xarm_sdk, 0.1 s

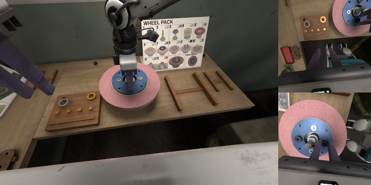R 431 5 147, 0 0 -100, -100 -5 0, 26. L 301 211 302, -1 0 -100, 12 -99 0, 35. Base. Head -5 54. Camera 143 -6 482, 58 -6 -81, -9 -100 0
right.set_servo_cartesian([430.6, 5.2, 147.5, -180.0, 0.1, -86.9])
right.set_gripper_position(174)
left.set_servo_cartesian([301.2, 211.0, 302.2, -179.9, 0.5, 6.7])
left.set_gripper_position(231)
base.move(0.0, 0.0, 0.0)
head.move(-5.4, 54.0)

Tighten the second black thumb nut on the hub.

right.set_servo_cartesian([429.7, 4.4, 148.6, -180.2, -0.3, -86.6])
right.set_gripper_position(274)
left.set_servo_cartesian([300.9, 210.5, 302.3, -179.9, 0.4, 6.7])
head.move(-5.5, 54.1)
